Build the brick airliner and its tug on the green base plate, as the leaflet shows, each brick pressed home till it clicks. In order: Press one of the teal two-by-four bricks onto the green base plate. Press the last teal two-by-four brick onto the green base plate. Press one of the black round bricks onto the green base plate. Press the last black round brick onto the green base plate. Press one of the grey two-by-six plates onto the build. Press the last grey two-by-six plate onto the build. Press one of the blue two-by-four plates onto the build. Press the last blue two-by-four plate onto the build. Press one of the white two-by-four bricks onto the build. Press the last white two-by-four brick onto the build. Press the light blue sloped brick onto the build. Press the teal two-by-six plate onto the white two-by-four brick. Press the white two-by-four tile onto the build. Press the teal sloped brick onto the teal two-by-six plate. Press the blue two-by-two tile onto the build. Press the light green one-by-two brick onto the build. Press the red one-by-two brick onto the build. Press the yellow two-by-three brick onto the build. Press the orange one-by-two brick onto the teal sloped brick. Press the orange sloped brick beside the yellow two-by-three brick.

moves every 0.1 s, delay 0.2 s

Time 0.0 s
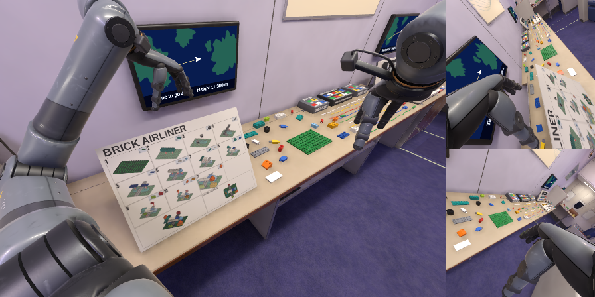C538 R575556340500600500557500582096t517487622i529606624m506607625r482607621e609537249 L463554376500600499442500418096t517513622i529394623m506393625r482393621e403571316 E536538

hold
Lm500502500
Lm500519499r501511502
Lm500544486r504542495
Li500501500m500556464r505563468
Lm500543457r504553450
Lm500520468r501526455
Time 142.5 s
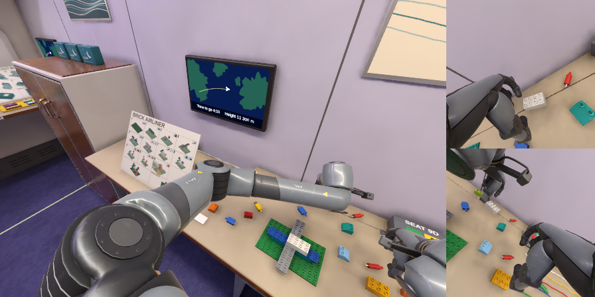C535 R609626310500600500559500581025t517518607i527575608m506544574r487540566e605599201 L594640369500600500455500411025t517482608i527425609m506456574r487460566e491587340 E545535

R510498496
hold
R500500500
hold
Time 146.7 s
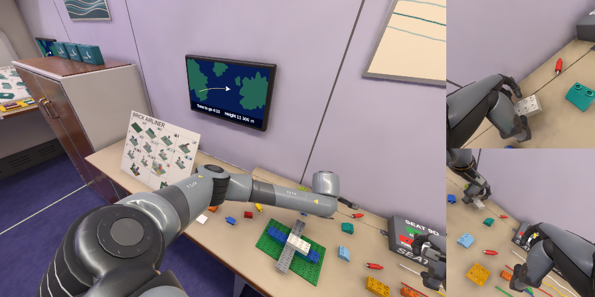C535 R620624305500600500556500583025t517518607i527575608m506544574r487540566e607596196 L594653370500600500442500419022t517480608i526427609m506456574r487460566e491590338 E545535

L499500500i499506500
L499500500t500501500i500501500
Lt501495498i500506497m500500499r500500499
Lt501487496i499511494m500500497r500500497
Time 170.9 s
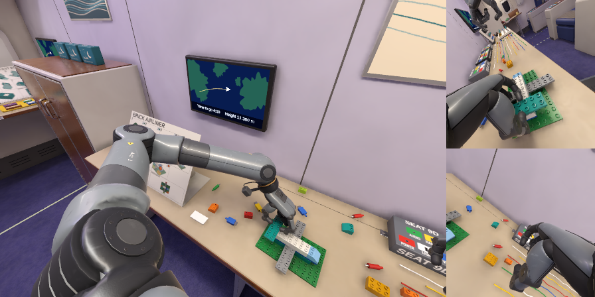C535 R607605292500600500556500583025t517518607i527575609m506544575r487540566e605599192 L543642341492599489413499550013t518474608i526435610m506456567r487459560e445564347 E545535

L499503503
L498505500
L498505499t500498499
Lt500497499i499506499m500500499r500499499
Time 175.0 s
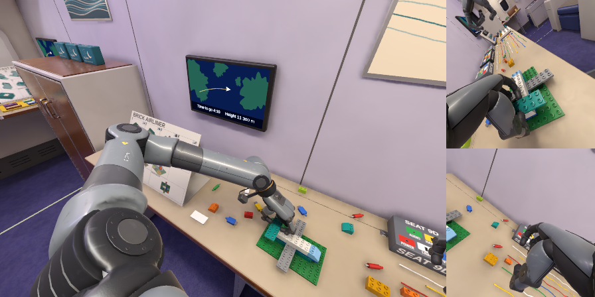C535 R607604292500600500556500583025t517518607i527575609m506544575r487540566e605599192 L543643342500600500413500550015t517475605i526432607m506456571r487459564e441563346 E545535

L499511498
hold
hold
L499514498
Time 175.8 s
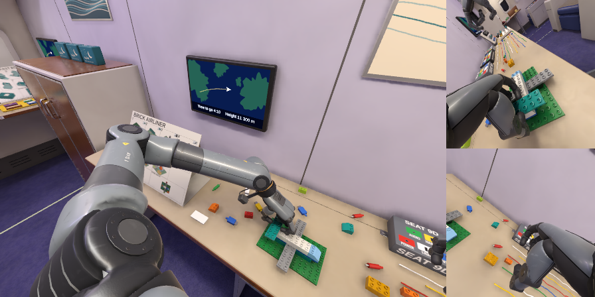C535 R607604292500600500556499583025t517518607i527575609m506544575r487540566e605599192 L544644342501600500413501550015t517476604i526432606m506456571r487459564e442564346 E545535

L498519498t501499503i500501502
L498521498
L498522498
hold
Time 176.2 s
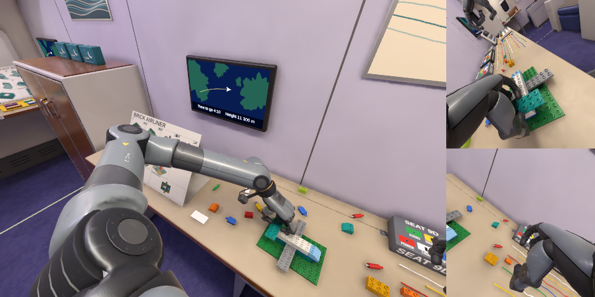C535 R607604292501600500556499583025t517518607i527575609m506544575r487540566e605599192 L544644342501600500413501550015t517476604i526432606m506456571r487459564e442564346 E545535

hold
hold
L498511498
L499502499
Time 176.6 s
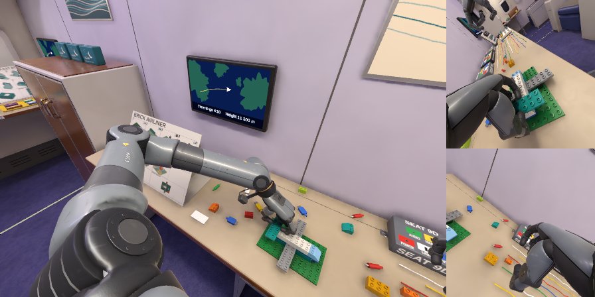C535 R607604292501600500556499583025t517518607i527575609m506544575r487540566e605599192 L544644343502600500413502550014t517475605i526432605m506456571r487459564e442564346 E545535

L500494499
L500488499
L500489500t500497500i500503500
hold
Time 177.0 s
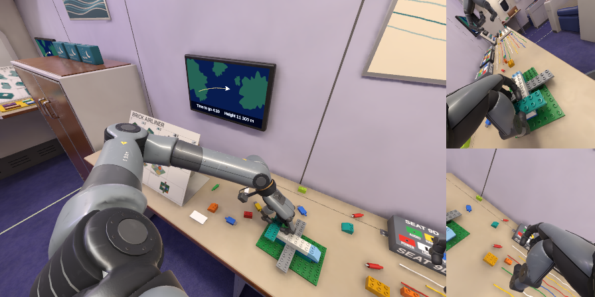C535 R607604292500600500556500583025t517518607i527575609m506544575r487540566e604599191 L543642341500600499413500550014t518475607i526433608m506456571r487459564e440563345 E545535

R500500501 L500499500i500503500
R500501501 Lt500497499i500503500
Lt500497499
Lt500497499
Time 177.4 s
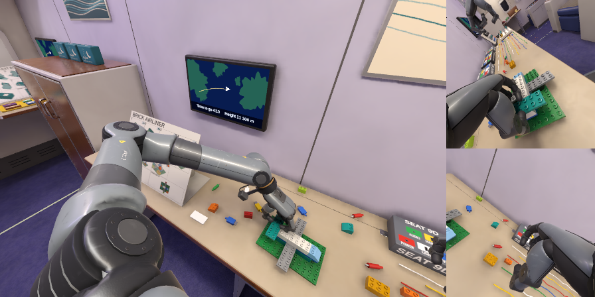C535 R607604292500600500556500583025t517518607i527575609m506544575r487540566e605599192 L543640341500600499413500550010t518473607i526436608m506456571r487459564e440562345 E545535

Lt500496499i500503499
R500500500 L502498502
L504495504500499500500
L504496504i500504499
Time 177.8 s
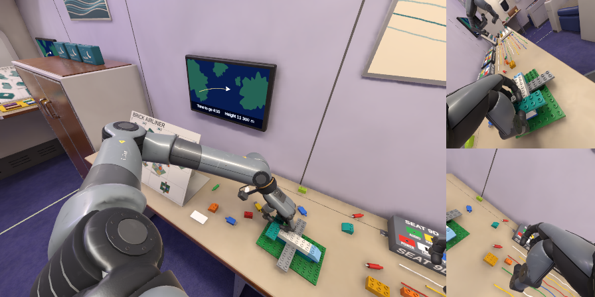C535 R607604292500600500556500583025t517518607i527575609m506544575r487540566e605599192 L543640342500600499413500550010t518472608i525436609m506456571r487459564e440562345 E545535

L502500502500499500500
L500503500
L499504500t501495498i500505497m500500499r500500499
L500505500t501493497i500506497r500500498
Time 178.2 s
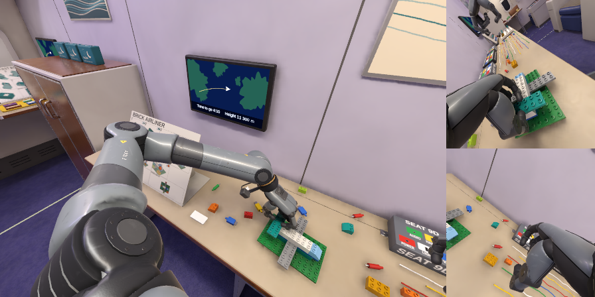C535 R607604292500600500556500583025t517518607i527575609m506544575r487540566e605599192 L544639343500600499413500549009t517472608i525437609m506456571r487459564e441562345 E545535

L500505500m500500498
L500504499t501492497i499507497
L500503499t501491497m500500498r500499499
L500502499
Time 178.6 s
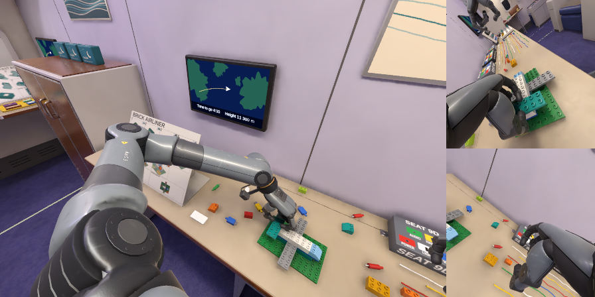C535 R607604292500600500556500583025t517518607i527575609m506544575r487540566e605599192 L544641343500600499413500549009t517473608i525437609m506456570r487459562e441563345 E545535

Lt501490496i499508496m500500498r500499498
Lt502491496i500507497
Lt502495497i500504498r500500499
Lt502495498i500504499m500500501r500501501
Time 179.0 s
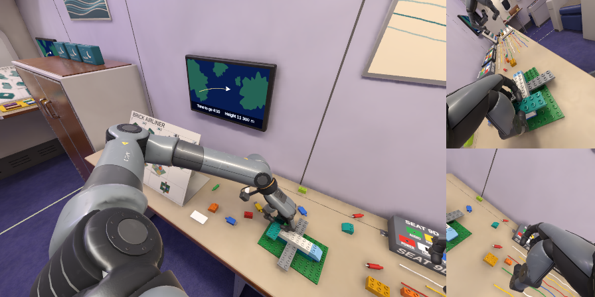C535 R607604292500600500556500583025t517518607i527575609m506544575r487540566e605599192 L544642343500600499413500549009t517472608i525437609m506456568r487458561e441564345 E545535

L500494500t501495498m500500502r500501502
L500486500m500500503
L500481501
L500482501
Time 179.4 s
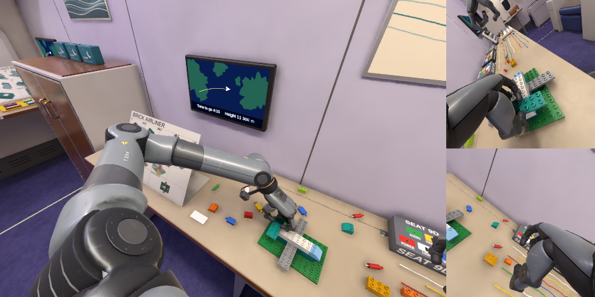C535 R607604292500600500556500583025t517518607i527575609m506544575r487540566e605599192 L544640342500600499413500549009t517472608i525437609m506456569r487459561e441563345 E545535

L500488500
Lt501496499r500500501
Li499505497
hold
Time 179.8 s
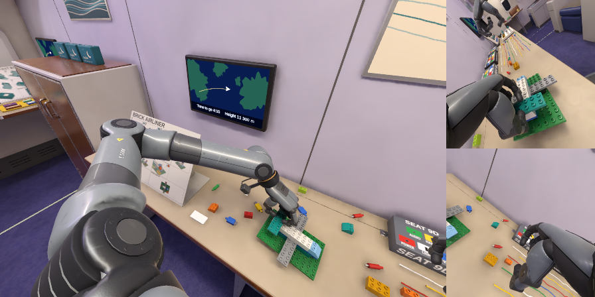C535 R607604292500600500556500583025t517518607i527575609m506544575r487540566e605599192 L544634343500600500413500549009t517471608i525436610m506456570r487459562e440560345 E545535

hold
L499502500
L498505501
L498508502
L497510503
L497510503
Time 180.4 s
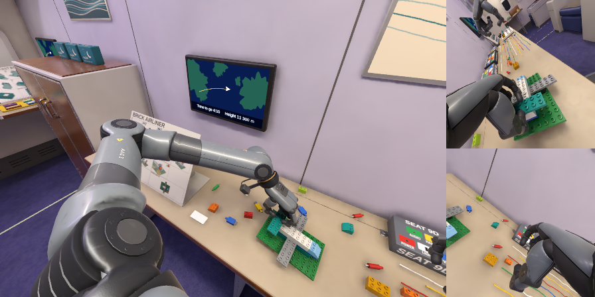C535 R607604292500600500556500583025t517518607i527575609m506544575r487540566e605599192 L544635343500600499413500549009t517472608i525437610m506456570r487459563e440560345 E545535

L497509502
L498507502
L498505502
L499504501
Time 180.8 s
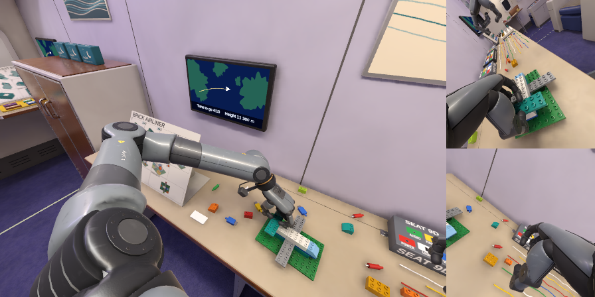C535 R607604292500600500556500583025t517518607i527575609m506544575r487540566e605599192 L543639344500600499413500549009t517472609i525437609m506456570r487459563e440562345 E545535

L499503501t502496498i500503498
Lt501498499i500501499
Lt500501500i500499500
hold
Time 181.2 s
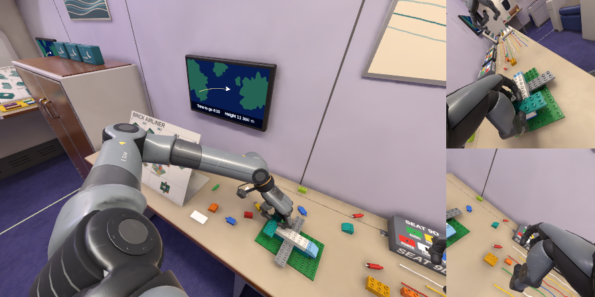C535 R607604292500600500556500583025t517518607i527575609m506544575r487540566e605599192 L542641345500600499413501549009t517473609i525437608m506456570r487459563e440563345 E545535

L500500500t500502500i500498500
Lt499503500i500497500
Lt500505500i501495501
Lt500508499i501492501m500500502r500500502
Lt500509499m500500503r500500503
Lm500500504
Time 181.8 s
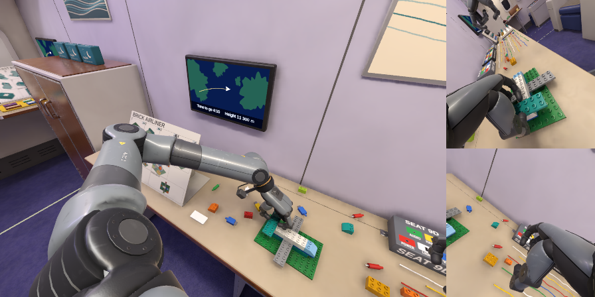C535 R607604292500600500556500583025t517518607i527575609m506544575r487540566e605599192 L542642345500600499413500549016t517477609i526433609m506456570r487459563e440563345 E545535

Lt499504499
Lr500501501
Lt500500499
L500497500t500499499
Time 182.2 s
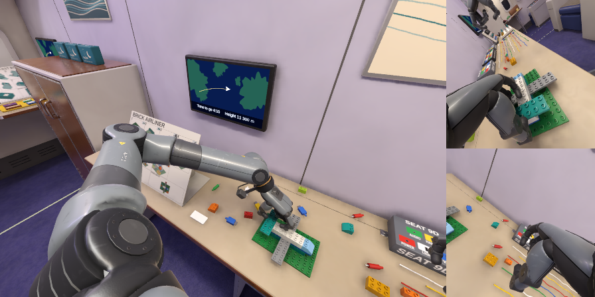C535 R607604292500600500556500583025t517518607i527575609m506544575r487540566e605599192 L542642345500600499413500549026t517485608i526427609m506456574r487459566e440563345 E545535

L500495500t500498499
L500492500
L500488500t500498500
L500490499
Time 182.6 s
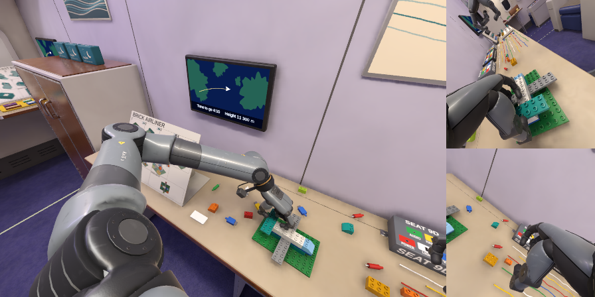C535 R607604292500600500556500583025t517518607i527575609m506544575r487540566e605599192 L542640345500600499413500549025t517483607i526427609m506456575r487460566e440563345 E545535

hold
Lt500499500
Li500501500
Li500507500
Lt500501500i499512500
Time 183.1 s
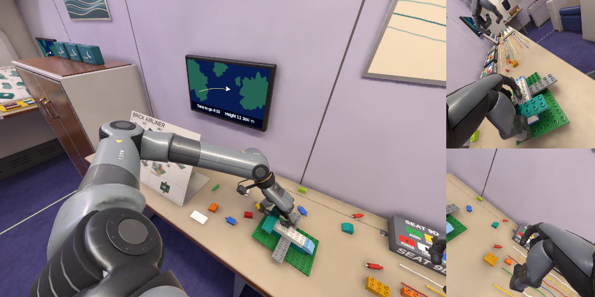C535 R607604292500600500556500583025t517518607i527575609m506544575r487540566e605599192 L542637345500600499413500549023t517482608i526427609m506456575r487460566e439561345 E545535

Lt500496500i500502499
Lt500495499i500499498m500500498r500499499
Lt500491499i500500498r500499498
Lm500500497
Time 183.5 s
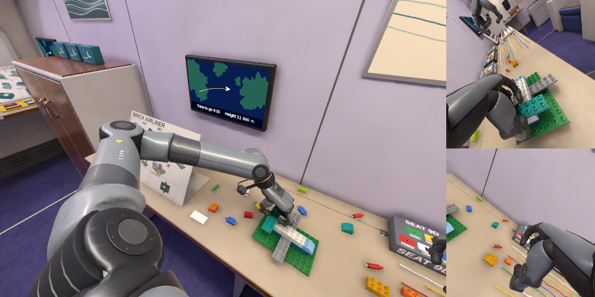C535 R607604292500600500556500583025t517518607i527575609m506544575r487540566e605599192 L542637345500600499413500549019t517481608i526435609m506456575r487460566e439561345 E545535

L500499500r500500498
Li500502500
Lt500498499
Lt500498499i500502500
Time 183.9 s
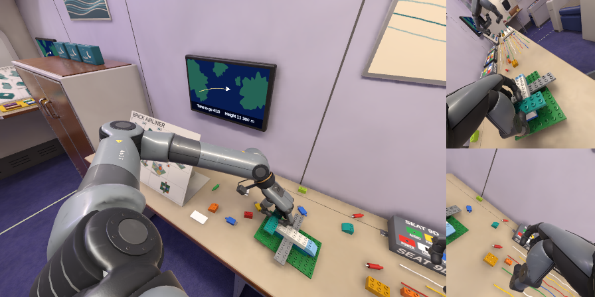C535 R607604292500600500556500583025t517518607i527575609m506544575r487540566e605599192 L542637345500600499413500549011t518474607i526436607m506456572r487459564e439561345 E545535

Lt500497499i500503500
Lt501496499i500504499
Lt501495499i500505499m500500499r500500499
Lt501494498i500506498
Lt501493498m500500498
Lt501492497i500507497r500500499
Lt501491497r500499498
L499502500t501490496i499508496m500500499
L498505501i499509496m500500499
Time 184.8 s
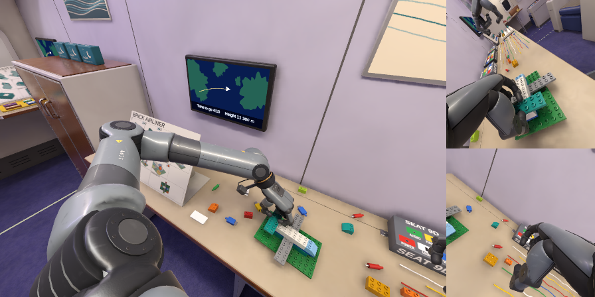C535 R607604292500600500556500583025t517518607i527575609m506544575r487540566e605599192 L542637345500600499413500549010t517473608i525437609m506456569r487459562e439561345 E545535

L498507502t501490496m500500498r500500499
L498507502
L498506501
L499504501t502491496i500507497r500500499
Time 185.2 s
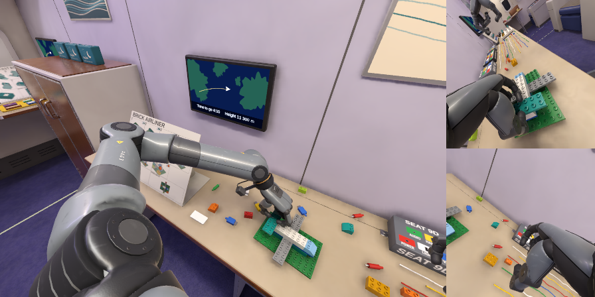C535 R607604292500600500556500583025t517518607i527575609m506544575r487540566e605599192 L542640345500600499413500549010t517473609i525438608m506456568r487459561e439562345 E545535

L500503501t502494497i500504499
Lt501495497i500503499m500500501r500500501
L499501500t501498499i500501500r500500501
Lt499500500i500500499m500500499
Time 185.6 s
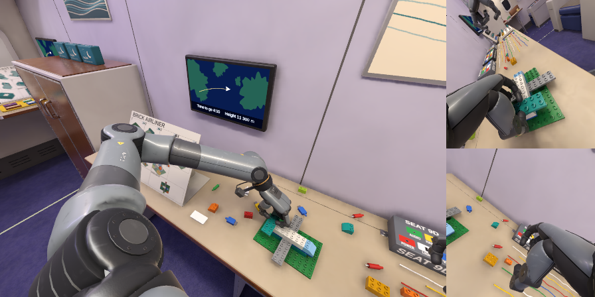C535 R607604292500600500556500583025t517518607i527575609m506544575r487540566e605599192 L541641346500600499413501549010t517473609i525438608m506456567r487459560e439563345 E545535

Lt500501500i500499500m500500499
Lt499502500i500498500
Lt499504501i500497500
Lt499505500i500496500
Lt500511499i501490500m500500504r500501502
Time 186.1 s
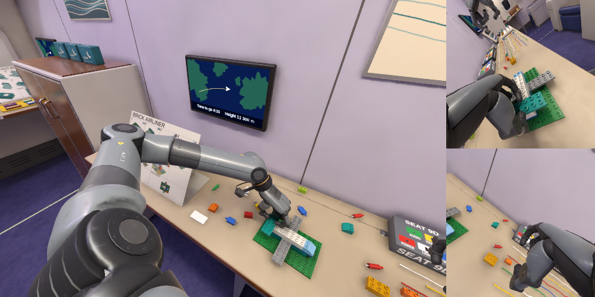C535 R607604292500600500556500583025t517518607i527575609m506544575r487540566e605599192 L541642346500600499413500549011t517474608i525437608m506456567r487459561e439563345 E545535

Lt500512500i501489501m500500506r500501504
Lt501512500m500500506r500501505
Lt501507499m500500504
Li500498500r500500502
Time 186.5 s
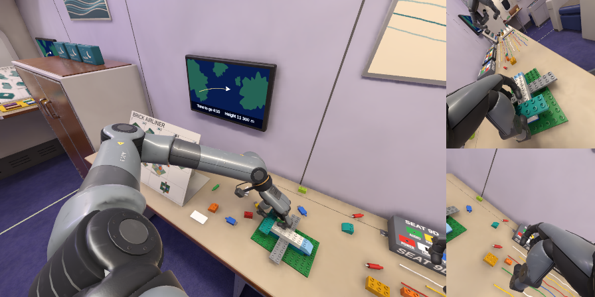C535 R607604292500600500556500583025t517518607i527575609m506544575r487540566e605599192 L541642346500600499413500549025t517483608i526428609m506456570r487459562e439563345 E545535

L500500500r500500501
Lt500501498m500500501r500500501
Lt499500498
Lt499499498
hold
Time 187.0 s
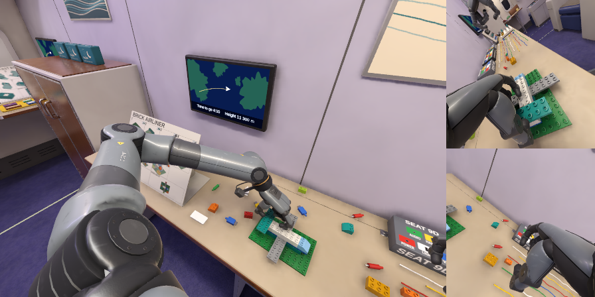C535 R607604292500600500556500583025t517518607i527575609m506544575r487540566e605599192 L541642346500600499413500549032t518488609i527423609m506456574r487460566e439563345 E545535

Lt499499498
Lt499500498
Lt499500498
L500499499
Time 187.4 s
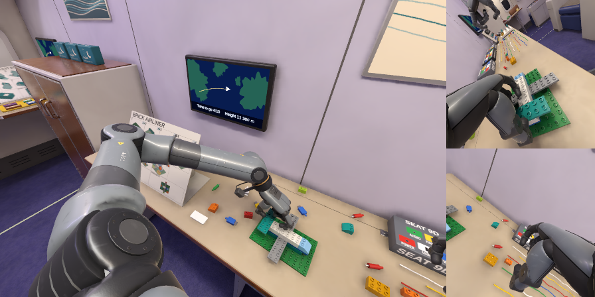C535 R607604292500600500556500583025t517518607i527575609m506544575r487540566e605599192 L541642346500600499413500549030t517486608i527423609m506456575r487460567e439563345 E545535

hold
L500499500
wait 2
L500498500498500496500
L499497501496500491500
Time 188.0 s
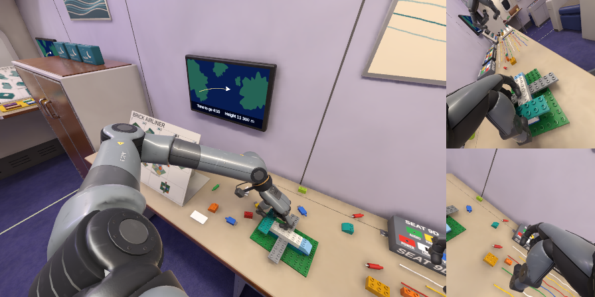C535 R607604292500600500556500583025t517518607i527575609m506544575r487540566e605599192 L541642346500600499413500549028t517485608i527423609m506456575r487460567e439563345 E545535

L498497501494500490500
L498497501495500491500t500502499e493499497
L499498500497500494500
hold
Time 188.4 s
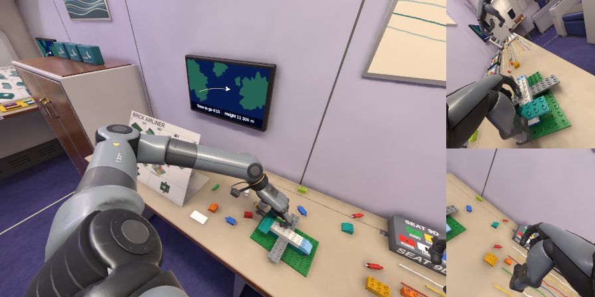C535 R607604292500600500556500583025t517518607i527575609m506544575r487540566e605599192 L541641346510599494413512548028t517485608i527423609m506456575r487460567e436563343 E545535

hold
hold
L500492500
L500484500
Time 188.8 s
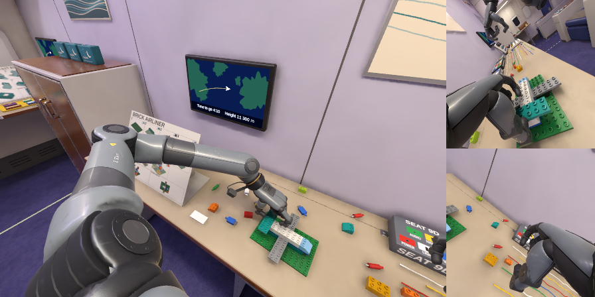C535 R607604292500600500556500583025t517518607i527575609m506544575r487540566e605599192 L541640346515598491414518548029t517485608i527423609m506456575r487460567e435563343 E545535

L500482500
L500485499
L500491499
hold
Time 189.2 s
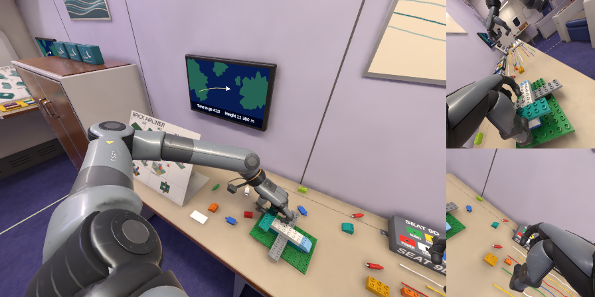C535 R607604292500600500556500583025t517518607i527575609m506544575r487540566e605599192 L541635346515598491414518548029t517485608i527423609m506456575r487460567e434560343 E545535

hold
hold
Lt500500501i500499502
Lt499504507i500493509
Lt499513514i501483515
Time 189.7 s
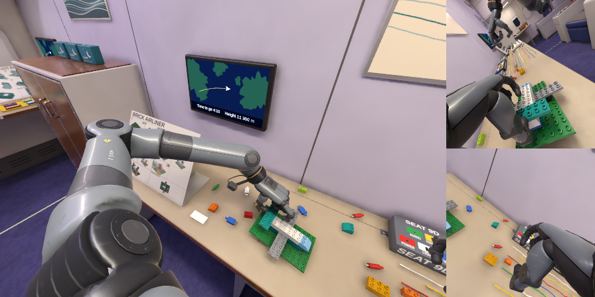C535 R607604292500600500556500583025t517518607i527575609m506544575r487540566e605599192 L541633346515598491414518548029t517485608i527423609m506456575r487460567e434559342 E545535

Lt500523513i502478512
Lt500523507i501483506
hold
Li500495499
